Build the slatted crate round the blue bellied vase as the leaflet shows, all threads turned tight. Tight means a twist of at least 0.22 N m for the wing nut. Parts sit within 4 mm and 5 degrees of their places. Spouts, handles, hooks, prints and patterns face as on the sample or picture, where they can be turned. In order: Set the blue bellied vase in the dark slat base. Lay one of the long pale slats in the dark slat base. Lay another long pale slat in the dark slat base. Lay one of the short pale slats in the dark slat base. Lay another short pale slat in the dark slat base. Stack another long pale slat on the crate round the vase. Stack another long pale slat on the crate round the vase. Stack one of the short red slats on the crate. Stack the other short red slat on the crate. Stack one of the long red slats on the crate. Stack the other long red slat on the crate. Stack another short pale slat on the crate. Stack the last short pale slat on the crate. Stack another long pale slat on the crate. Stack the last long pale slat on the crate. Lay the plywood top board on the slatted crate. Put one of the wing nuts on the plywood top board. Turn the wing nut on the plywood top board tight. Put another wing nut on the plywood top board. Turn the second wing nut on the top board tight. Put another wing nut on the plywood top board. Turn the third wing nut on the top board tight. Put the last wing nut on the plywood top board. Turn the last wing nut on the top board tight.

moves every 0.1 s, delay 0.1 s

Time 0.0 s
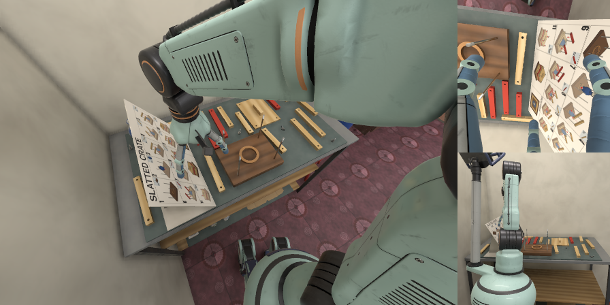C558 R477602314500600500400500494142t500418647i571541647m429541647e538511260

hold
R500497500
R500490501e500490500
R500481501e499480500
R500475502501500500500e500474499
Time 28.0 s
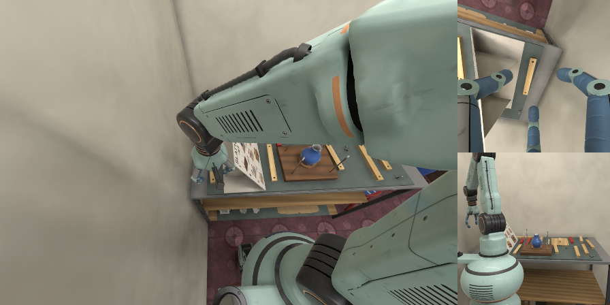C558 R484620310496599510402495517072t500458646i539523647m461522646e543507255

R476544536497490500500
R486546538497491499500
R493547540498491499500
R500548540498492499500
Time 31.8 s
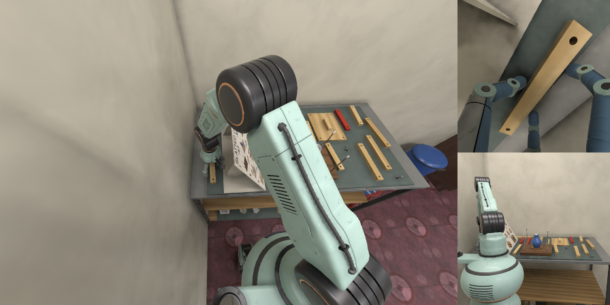C558 R480680345500600500401500488074t500479647i550529647m451529646e510546305

Rt500509497i493496500
Rt500510496i493496500m505497501
Rt500509497i494496500m505497501
Ri494495500
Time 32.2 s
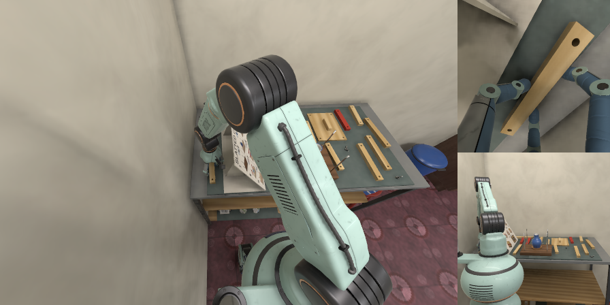C558 R480680345500600500401500488059t500487645i543526647m457526647e510546305

Rm504495500
Ri497495500
Ri498495500m502494500
Ri499496500
Ri500496500m501495500
hold
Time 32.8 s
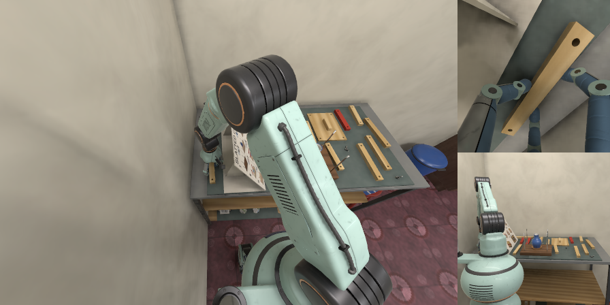C558 R480680345500600500401500488057t500488646i541526647m458526647e510546305

R500498500
R500489500
R500477500
R499464499500502500500
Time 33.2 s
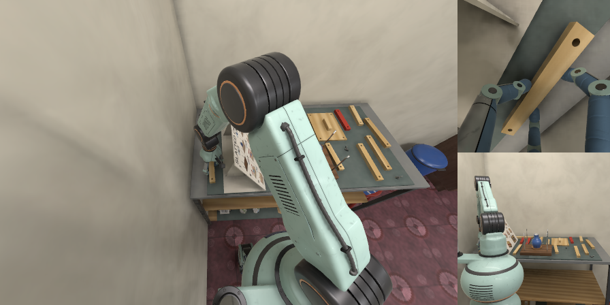C558 R480676345500600500401500488057t500488646i542526647m458526647e511544304

R499454498500503500500
R498447496500503500500
R498442494500503500500
R500441492500504500500
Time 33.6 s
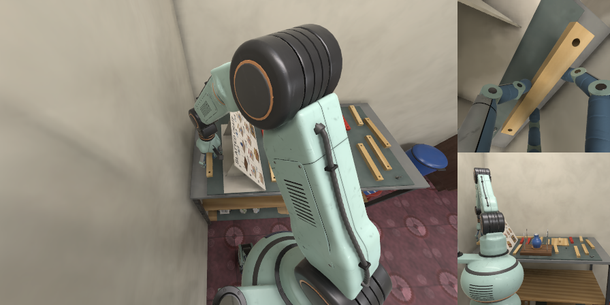C558 R479655344500600501400500492057t500488646i542526647m458526647e516533296

R502439492499504500500
R506441492499505500500
R512442492500507500500
R520444492500509500500
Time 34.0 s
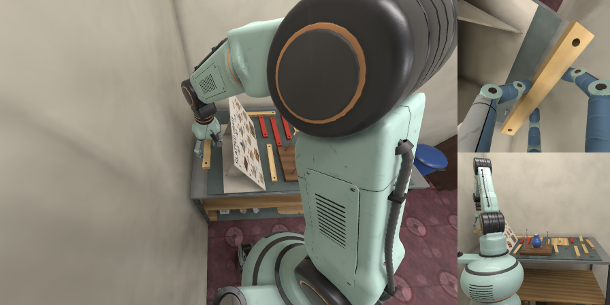C558 R481629340499600500400499500057t500488646i542526647m458526647e525520283

R527448493499511500500
R536454494499514500500
R545462495500518500500
R552475496500521500500
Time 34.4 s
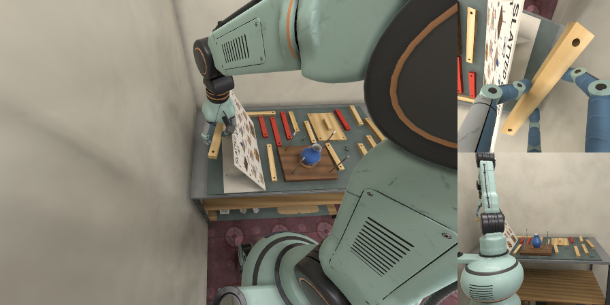C558 R495607337499600501402499519057t500488646i542526647m458526647e537511270

R557485497500523500500
R560497498500524500500
R560507499500524499500
R559514499499524499500
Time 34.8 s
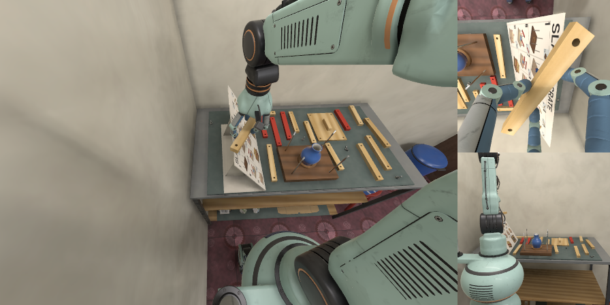C558 R519602336498600502414497551057t500488646i542526647m458526647e547507259

R558518500500524499500
R558522500500524499500
R557524500500523500500
R558525500501523499500
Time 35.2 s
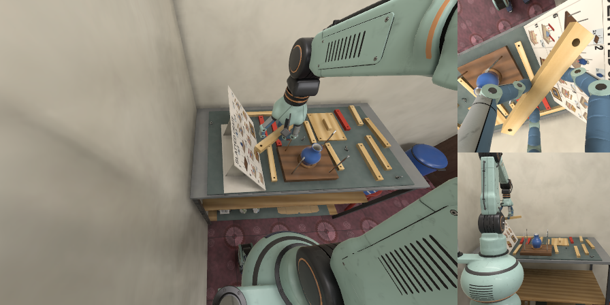C558 R545610335498600502438498578057t500488646i542526647m458526647e551507257

R557524500501522499500
R558524500500522499500
R558523500500521499500
R557522501500521499500
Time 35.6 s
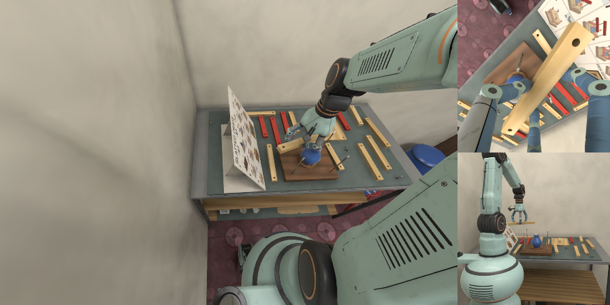C558 R569620335499600502467497594057t500488646i542526647m458526647e554508262

R550521501501519499500
R538521500501515499500
R524519500500510499500
R512513500500506499500
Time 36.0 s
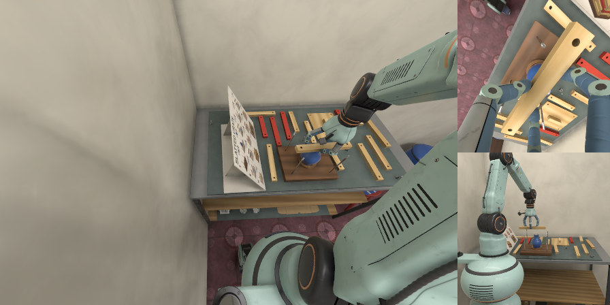C558 R588629335499600503491497600057t500488646i542526647m458526647e561511270

R503505500500502499500
R500501500
hold
R501501500
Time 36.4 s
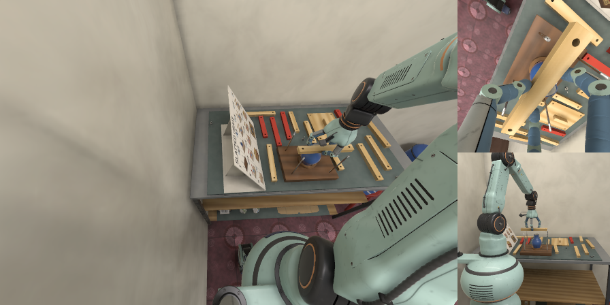C558 R590631335500600503495497600057t500488646i542526647m458526647e563512273

R503502496
R506503491
R507503489501500499500
R507503489
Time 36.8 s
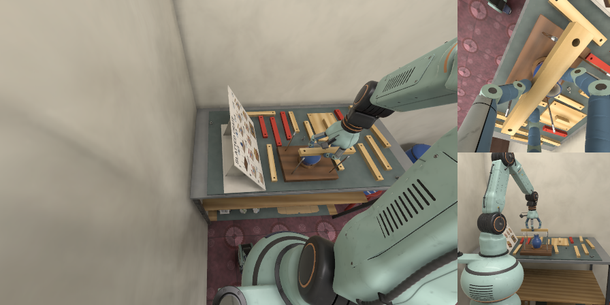C558 R592632333500600503495497600057t500488646i542526647m458526647e563512272

R504504493
R502505498
R501506500
R500507500
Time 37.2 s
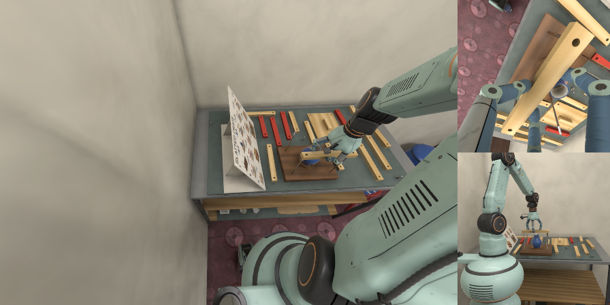C558 R594634330501600504495496600057t500488646i542526647m458526647e564511271

R500508500
R500508500
hold
hold
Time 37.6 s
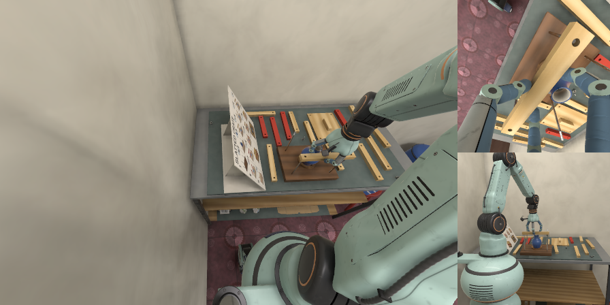C558 R594637330501600504495496600057t500488646i542526647m458526647e565512274

hold
R500500500
R500502500
R500511500
R500522500
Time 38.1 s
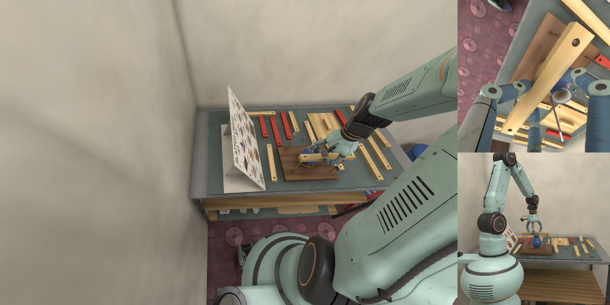C558 R594638330501600504494496600057t500488646i542526647m458526647e565512274

R500528501
R500530500
R500530500
R500530500
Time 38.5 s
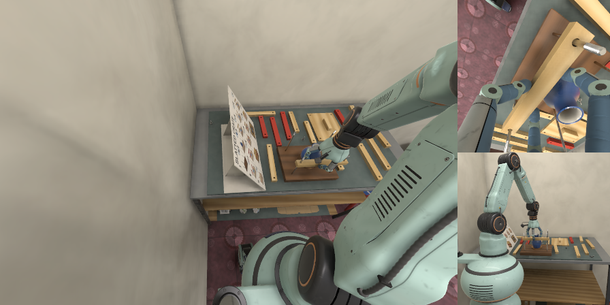C558 R593651330501600504494496600057t500488646i542526647m458526647e568517282

R500531500
R500531500500499500500
R500528500
R500526500
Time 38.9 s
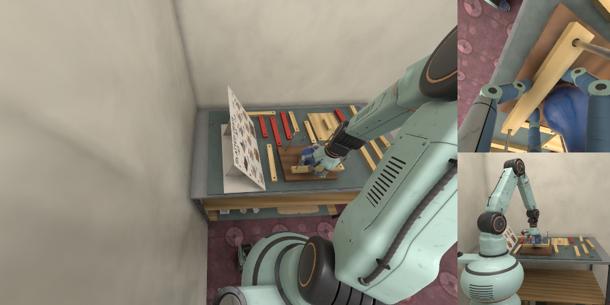C558 R593664330501600503494497600057t500488646i542526647m458526647e573523291

R500520500
R500513500
R500507499
hold
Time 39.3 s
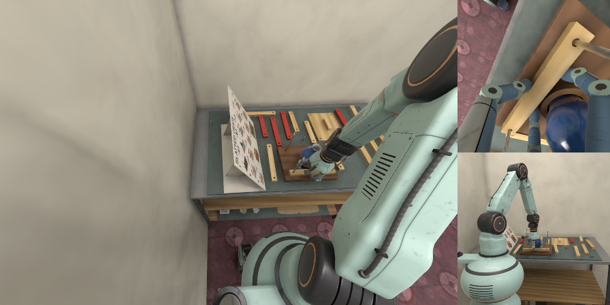C558 R593672330501600504494497600057t500488646i542526647m458526647e576529298

hold
hold
Rt500496499i507504500m493504500
hold
Ri507504500m493504500
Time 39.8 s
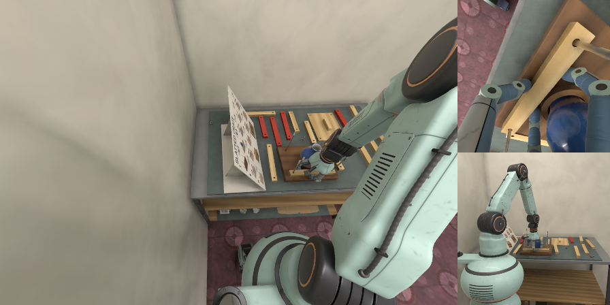C558 R593672330501600504494496600062t500486645i544527648m456527648e576529298

Rt500495500i506503499m494503499
Rt500495501i503501499m497501499
Ri501500499m499500499
Rt500498502i500499500m500499500
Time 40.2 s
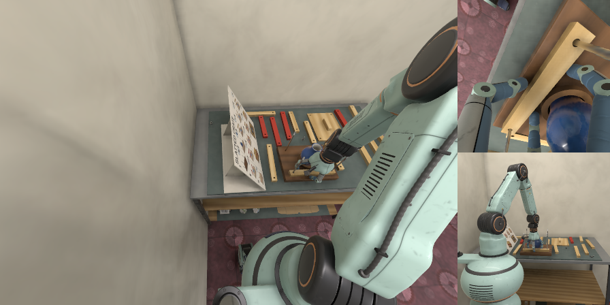C558 R593672330501600504494496600075t500481645i550530647m450530647e576529298

Rt500499501
Rm500499500
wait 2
R500487500
R500473500
R499464500
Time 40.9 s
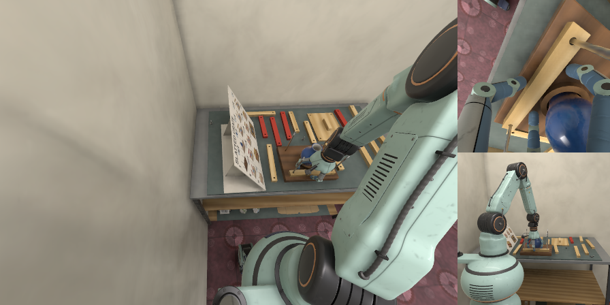C558 R593668330501600504493496600075t500479646i550529647m450529647e576528296

R499462500
R500457500
R499452500500501501500
R493448503500506501500
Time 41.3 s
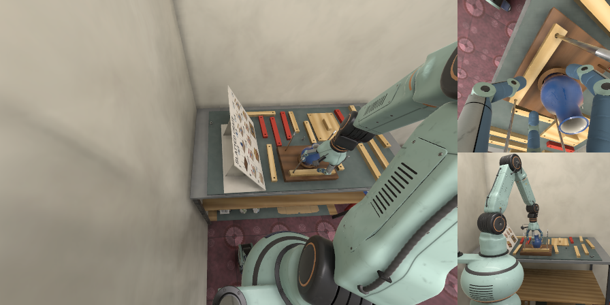C558 R593650330501600504494496600075t500479646i550529647m450529647e570518284

R485449508499513500500
R469463516499522500500
R455479525499531501500
R449497528499536501500
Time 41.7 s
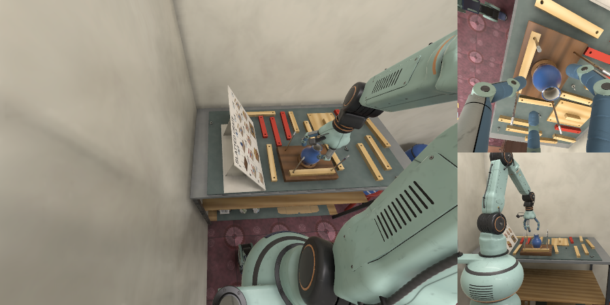C558 R583632336502600503519496598075t500479646i550529647m450529647e561511272

R451511527499539501500
R455524524500541502500
R461533521500540502500
R467544517500541502500
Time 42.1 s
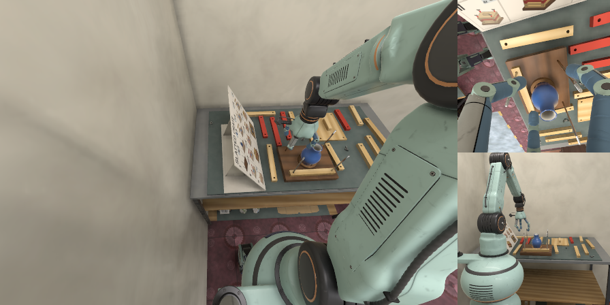C558 R563637346502600501571498571075t500479646i550529647m450529647e556514280

R474551514500540502500
R482555510501536502500
R488556507501533501500
R493549504501524501500
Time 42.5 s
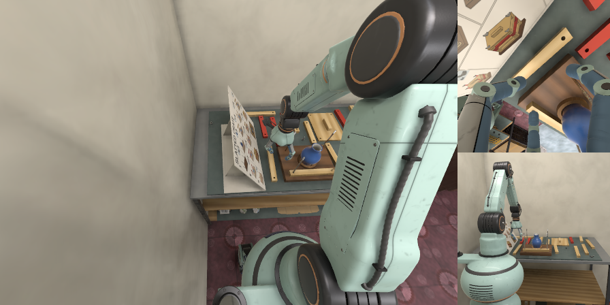C558 R553659351501600499598499521075t500479646i550529647m450529647e552525298

R497538501501516501500
R500520500501508501500
R500507499
hold
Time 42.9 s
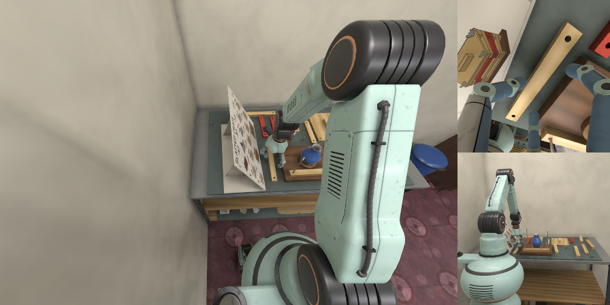C558 R552672352500600500600500500075t500479646i550529647m450529647e552534308

hold
R500508500
R501516501500500499500
R501517501
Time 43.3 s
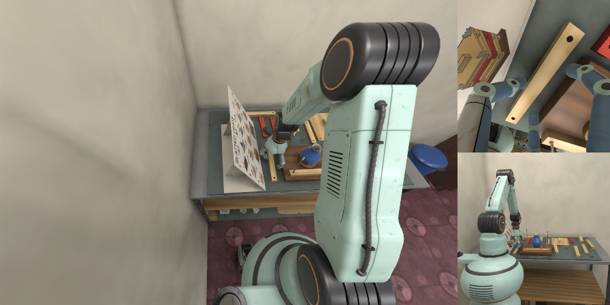C558 R552675352500600500600500500075t500479646i550529647m450529647e552535309

R500514500500500500500
R500508500
R500503500
hold
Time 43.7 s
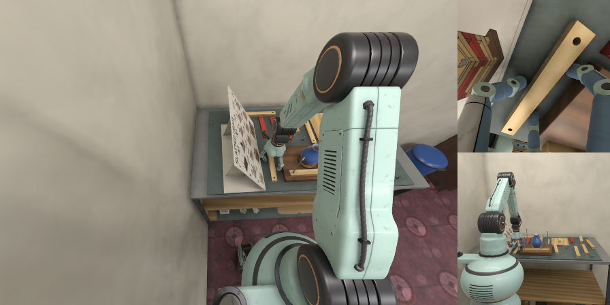C558 R552680352500600500600500500075t500479646i550529647m450529647e552539313

hold
Rt500504501i493496500m507496500
Rt500507498i493495500
Rt500508498i493495500m507496500
Rt500509497i494496500m506496500
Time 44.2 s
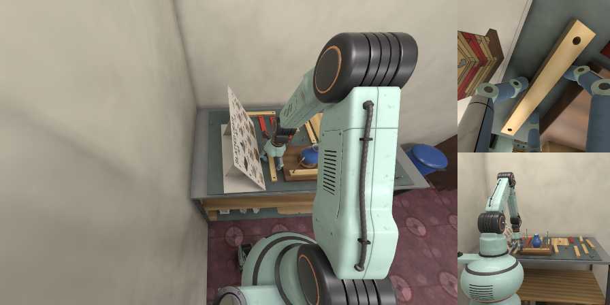C558 R552680352500600500600500500064t500484646i545526647m455526647e552539313

Rt500508498i494496500m506497500
Ri493496500m506496500
Ri495495500
Rt500505498i497495500m502495500
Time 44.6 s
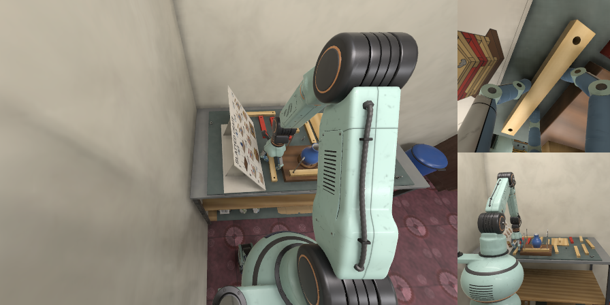C558 R552680352500600500600500500056t500487646i541525647m459526647e552539313

Ri500496500m501496500
Ri501496500m500496500
Rm499496500
hold
R500498500
R500490500
R500479500
R500466500
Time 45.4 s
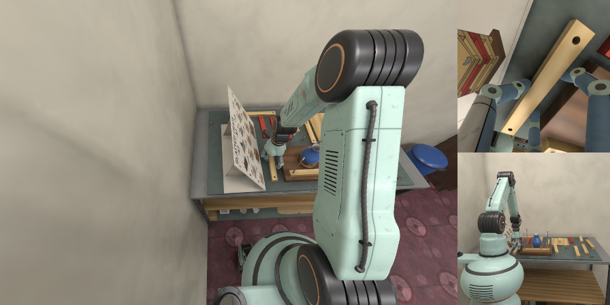C558 R552677352500600500600500500057t500487646i541525647m459525647e552538311

R501457500
R503449500
R504445500500502500500
R507445501500509500500
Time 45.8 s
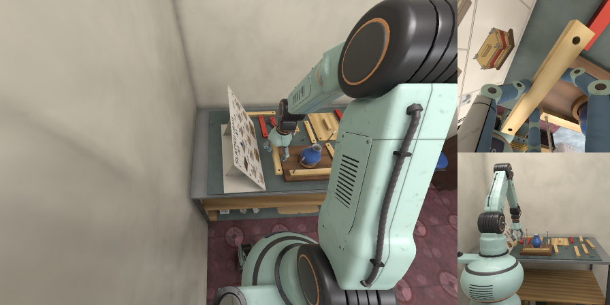C558 R552657352500600500600500500057t500487646i541525647m459525647e552527300

R510444502499517500500
R514445503499525500500
R519448504500531500500
R526454505500535500500
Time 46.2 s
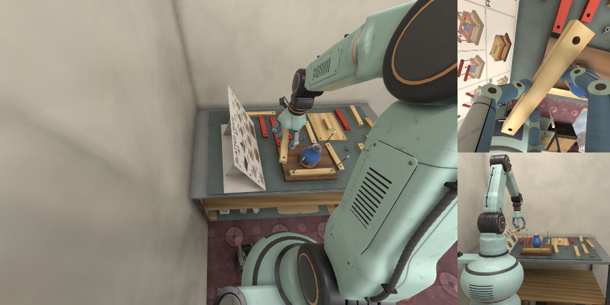C558 R558632354500600500595500470057t500487646i541525647m459525647e553517286

R532462506499536500500
R540472508499537500500
R546485510500538500500
R548501510500537500500
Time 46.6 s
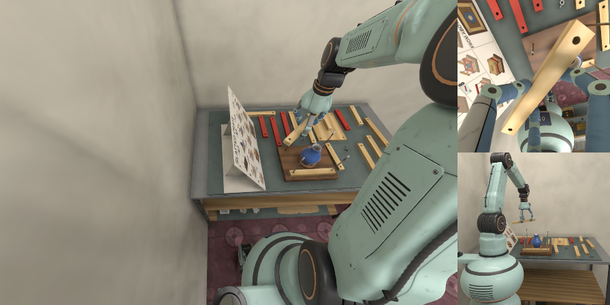C558 R573617356500600500565500424057t500487646i541525647m459525647e557514280

R549512510500536499500
R545522509500531499500
R538526508500525499500
R526525505500517499500
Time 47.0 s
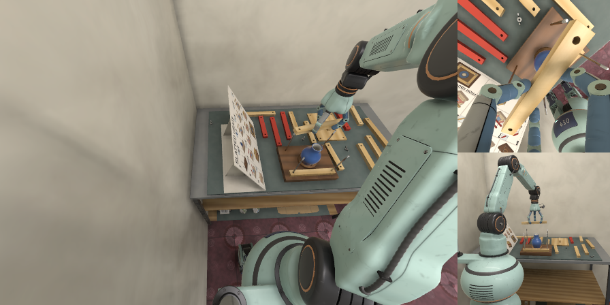C558 R593624360500600500520500402057t500487646i541525647m459525647e566519287

R516520503500510500500
R507511501501505500500
R502504500
hold
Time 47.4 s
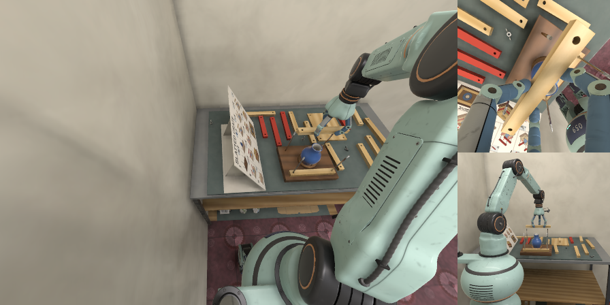C558 R600631362500600500505500400057t500487646i541525647m459525647e571524293

hold
R496501505499500499500
R494503510
R493504512498500500500
